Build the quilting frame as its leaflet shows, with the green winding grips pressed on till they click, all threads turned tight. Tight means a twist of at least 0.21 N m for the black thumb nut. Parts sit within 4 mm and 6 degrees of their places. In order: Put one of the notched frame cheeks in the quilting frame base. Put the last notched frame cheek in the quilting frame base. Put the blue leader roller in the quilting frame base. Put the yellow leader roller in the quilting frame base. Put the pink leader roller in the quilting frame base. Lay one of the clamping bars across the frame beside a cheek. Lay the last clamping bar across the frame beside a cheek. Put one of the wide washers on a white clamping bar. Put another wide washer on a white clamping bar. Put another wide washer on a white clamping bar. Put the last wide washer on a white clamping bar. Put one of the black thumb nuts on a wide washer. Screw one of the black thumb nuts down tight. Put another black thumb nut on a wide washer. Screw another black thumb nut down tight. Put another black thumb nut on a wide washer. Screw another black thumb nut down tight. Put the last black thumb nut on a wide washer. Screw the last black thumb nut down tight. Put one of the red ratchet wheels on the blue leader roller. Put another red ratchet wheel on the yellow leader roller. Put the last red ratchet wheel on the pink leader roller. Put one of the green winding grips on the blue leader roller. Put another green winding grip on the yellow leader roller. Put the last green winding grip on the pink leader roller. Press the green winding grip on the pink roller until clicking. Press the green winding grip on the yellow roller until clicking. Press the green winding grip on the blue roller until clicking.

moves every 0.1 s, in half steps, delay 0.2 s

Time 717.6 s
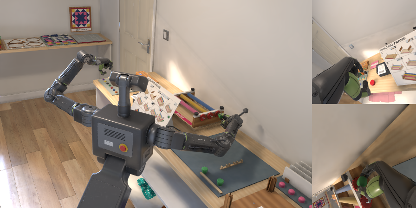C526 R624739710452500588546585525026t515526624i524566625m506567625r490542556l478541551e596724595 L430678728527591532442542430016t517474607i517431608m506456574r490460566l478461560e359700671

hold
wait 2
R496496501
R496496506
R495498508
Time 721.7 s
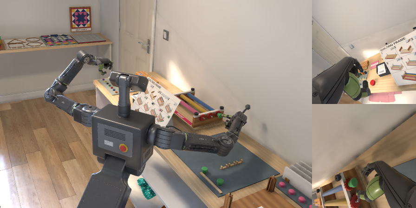C526 R627738697447528580563576515050t515515624i524578625m506579625r490541566l479539560e599716588 L430678728527591532442542430016t517474607i517431608m506456574r490460566l478461560e359700671

R498480429467484463500
R497484444475488471500
R495488463482490481500
R496494482490494491500
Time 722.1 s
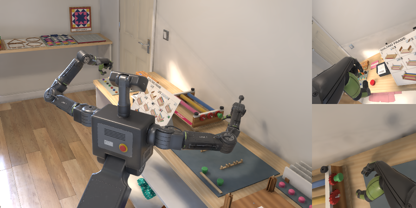C526 R626736683452563561582557505050t515515624i524578625m506579625r490541566l479539560e600709582 L430678728527591532442542430016t517474607i517431608m506456574r490460566l478461560e359700671

hold
hold
hold
hold
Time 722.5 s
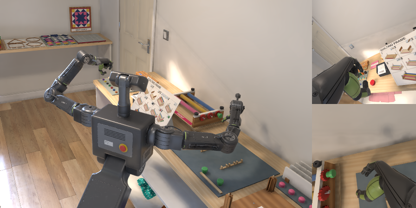C526 R626735679454570555585552504050t515514624i524578625m506579625r490541566l479539560e600708581 L430678728527591532442542430016t517474607i517431608m506456574r490460566l478461560e359700671

hold
R498496501
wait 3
B498502497
B492509487
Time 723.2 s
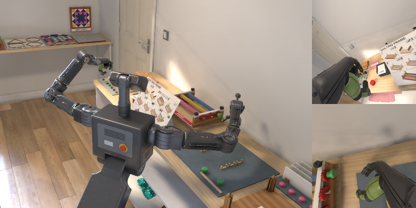C526 R626735679454570555585552504050t515514624i524578625m506579625r490541566l479539560e600708581 L430678728527591532442542430016t517474607i517431608m506456574r490460566l478461560e359700671

B484520473
B476530460
B470539450
B465545442
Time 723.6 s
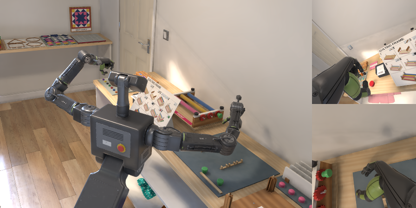C526 R624736669457569558585553500050t515515624i524578625m506579625r490541566l479539560e590708569 L432678728528591531438542433016t517474607i517431608m506456574r490460566l478461560e355700676

B463549437
B462550435
B463549436
B466546440
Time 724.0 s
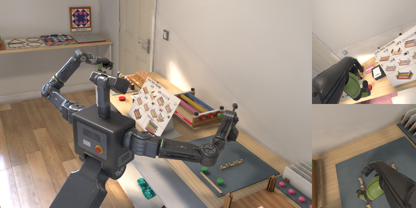C526 R610735635468570565584552485050t515514624i524578625m506579625r490541566l479539560e558708542 L431678727534591525428542445016t517474607i517431608m506456574r490460566l478461560e348700691

B470540447
B475532457
B482523469
B490513483
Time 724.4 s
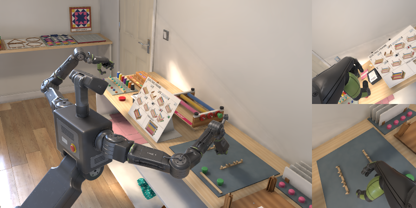C526 R591734605480570569580552470050t515514624i524578625m506579625r490541566l479539560e527708524 L431678727538591519419542459016t517474607i517431608m506456574r490460566l478461560e344700705

hold
hold
hold
hold
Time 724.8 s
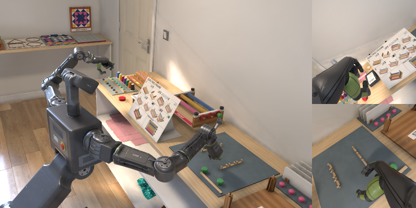C526 R586735598483570570579552467050t515514624i524578625m506579625r490541566l479539560e521709521 L432678727538591517418542462016t517474607i517431608m506456574r490460566l478461560e343700707

hold
hold
hold
hold
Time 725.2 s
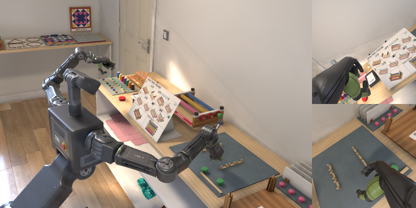C526 R587735598483570570578552467050t515514624i524578625m506579625r490541566l479539560e522708521 L432678727538591517418542462016t517474607i517431608m506456574r490460566l478461560e343700707

R494504492490496496500
R488510483479492490500
R483512478466488486500
R479514476455484481500
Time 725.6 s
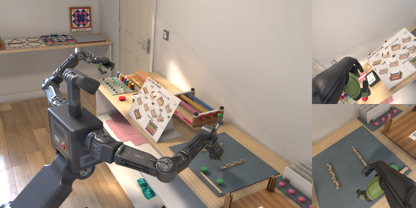C526 R587736598483572568579551466050t515514624i524578625m506579625r490541566l479539560e521708521 L432678727538591517418542462016t517474607i517431608m506456574r490460566l478461560e343700707

R477512475449480478500
R477512475446478478500
R479516476447480479500
R481520482453484482500
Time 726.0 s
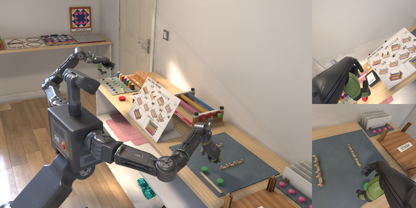C526 R582740591489593535590524464050t515514624i524578625m506579625r490541566l479539560e522707521 L432678727538591517418542462016t517474607i517431608m506456574r490460566l478461560e343700707

R487526487463488486500
R490526493476490490500
R496518496489494494500
hold
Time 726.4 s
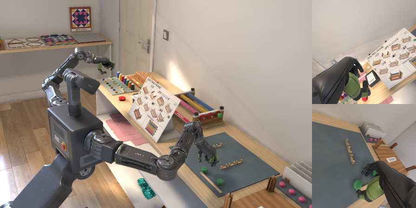C526 R579745586499600503595502470050t515514624i524578625m506579625r490541566l479539560e522708523 L432678727538591517418542462016t517474607i517431608m506456574r490460566l478461560e343700707

hold
hold
R499514501499502501500
R499530501
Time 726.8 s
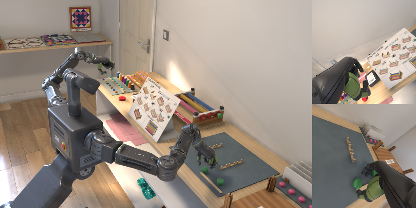C526 R579747586500600500596500472050t515514624i524578625m506579625r490541566l479539560e522708523 L432678727538591517418542462016t517474607i517431608m506456574r490460566l478461560e343700707

R499534501e500502500
R497526500e500502500
R499514499
R499504499
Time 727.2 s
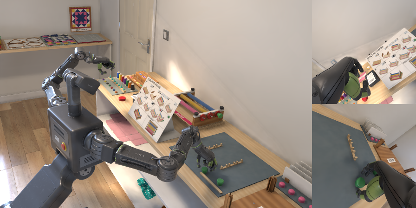C526 R579753586499600499596500471050t515514624i524578625m506579625r490541566l479539560e522709524 L432678727538591517418542462016t517474607i517431608m506456574r490460566l478461560e343700707

hold
hold
Rt500506500i500495500m500495500
hold
Rt500506500i500495500
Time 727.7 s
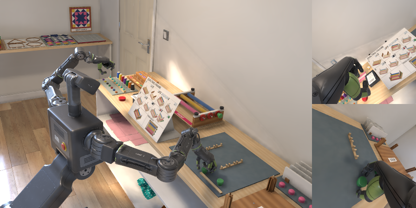C526 R579754586500600500596500471048t515515624i524578625m506579625r490541566l479539560e522710524 L432678727538591517418542462016t517474607i517431608m506456574r490460566l478461560e343700707

Rt500505500i500495500m500495500
Rt500504500i500495500
Rt500504500i500495500m500495500
Rt500504500i500495500m500495500
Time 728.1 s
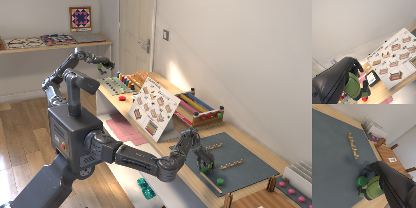C526 R579754586500600500596500471034t515522624i524571625m506572625r490541566l479539560e522710524 L432678727538591517418542462016t517474607i517431608m506456574r490460566l478461560e343700707

Rt500504500i500495500
Rt500499500i499500500m500495500
Rt500502500i499499500m500499500
Rt501511498i499495499m500497499r500500498l500500499
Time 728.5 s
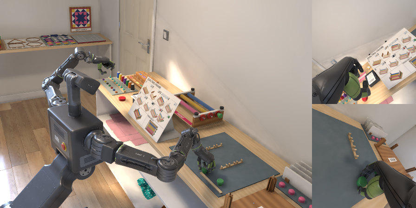C526 R579754586500600500596500471029t515524625i524567626m506568625r490541566l479539560e522710524 L432678727538591517418542462016t517474607i517431608m506456574r490460566l478461560e343700707

Rt502520495i499491498m500494498r500500497l500500497
Rt502518495m500493497l501500497
Rt502518495i499490497m500492497r500500497
Rr500500497l501501497
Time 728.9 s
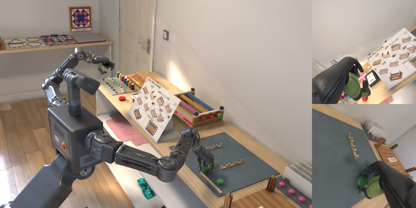C526 R579754586500600500596500471026t515526624i524567626m507567625r490541564l479539557e522710524 L432678727538591517418542462016t517474607i517431608m506456574r490460566l478461560e343700707

hold
Rr500500497
Rr500500497l500500498
hold
R499486499t502518495i498490497m499491497r500501497l500500498
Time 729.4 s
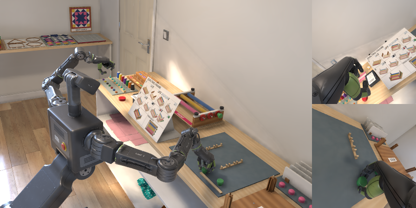C526 R579754586500600500596500471026t515526624i524567625m507567625r490540560l479540554e522710524 L432678727538591517418542462016t517474607i517431608m506456574r490460566l478461560e343700707

R499466499t502519495l500501498
R500448500503500500500i498489497
R500438500509502503500t502520494r499501499
R501448501520506511500r499501499l500501499
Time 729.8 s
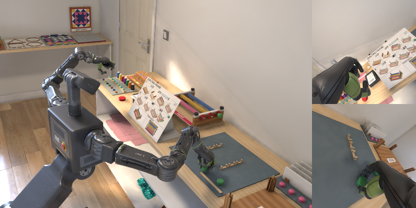C526 R579748586500600501596501471026t515526624i524567625m506567625r491541557l479540552e522708524 L432678727538591517418542462016t517474607i517431608m506456574r490460566l478461560e343700707

R504470510536510521500t502521494m500491497
R507486524547512526500i498488497r500501499
R509486539553512529500
R511476552553512529500t502522493m500490496e504500513
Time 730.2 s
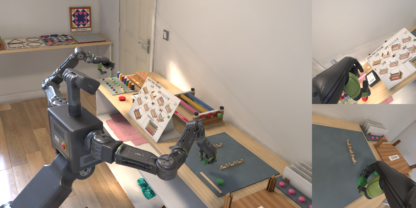C526 R579741590487596525592521468026t515526624i524567625m506567625r490542556l478541551e522707523 L432678727538591517418542462016t517474607i517431608m506456574r490460566l478461560e343700707

R512466559550514526500t503523493i498487496m500489496e507498521
R512464556541512521500
R510476544530508515500
R506486528518504510500
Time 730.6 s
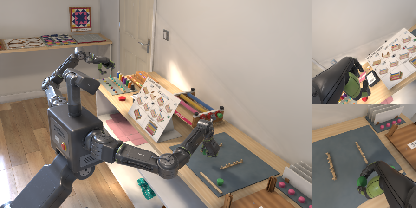C526 R581735602475579556584547472026t515526624i524567626m507567625r490543556l478541551e523707525 L432678727538591517418542462016t517474607i517431608m506456574r490460566l478461560e343700707

hold
R499498501503500500500
hold
hold
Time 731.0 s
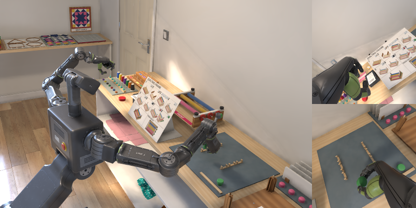C526 R582733607471570565580555476026t515526624i524567626m507567625r490543556l478541551e524708529 L432678727538591517418542462016t517474607i517431608m506456574r490460566l478461560e343700707

B503500502
B512499508
B525498515
B537498523
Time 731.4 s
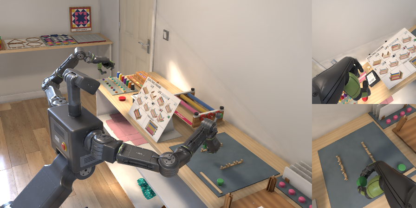C526 R583732609471570565580555477026t515526624i524567626m507567625r490543556l478541551e526708531 L432678728538591518418542462016t517474607i517431608m506456574r490460566l478461560e344700708

R508506506 B547498529
B554498534
B557497536
B557497536
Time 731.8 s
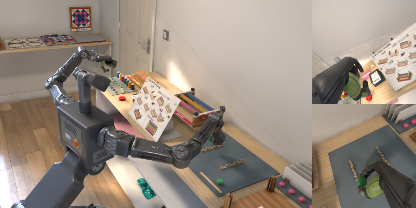C526 R594733632467570563582555482026t515526624i524567626m507567625r490543556l478541551e540708546 L436678740537591520421542456016t517474607i517431608m506456574r490460566l478461560e348700712

B554498534
B548498531
B539498525
B528499518
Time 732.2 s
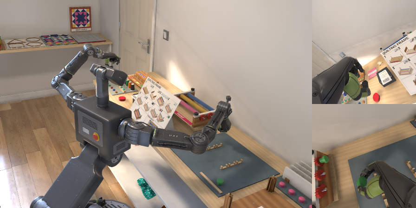C526 R609733671459570558583555492026t515526624i524567626m507567625r490543556l478541551e567708582 L439678759534591524426542447016t517474607i517431608m506456574r490460566l478461560e355700722

B516499510
hold
hold
hold
